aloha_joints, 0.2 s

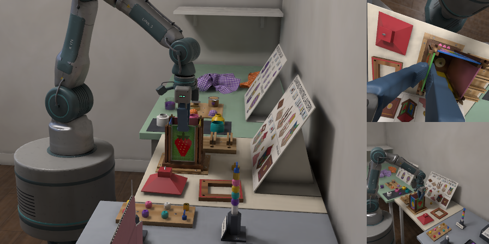R joints 70 9 117 0 55 -19, 178 -403 129, 0 0 -100, 78 62 0, 2. Torso joints 26. Base. Camera -904 -1454 637, 68 66 -30, 70 -71 1
[1.219, 0.151, 2.038, 0.002, 0.954, -0.325, 0.02, 0.026, 0.000, 0.000, 0.000]

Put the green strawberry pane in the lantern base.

[1.219, 0.159, 2.047, 0.002, 0.936, -0.324, 0.00, 0.026, 0.000, 0.000, 0.000]
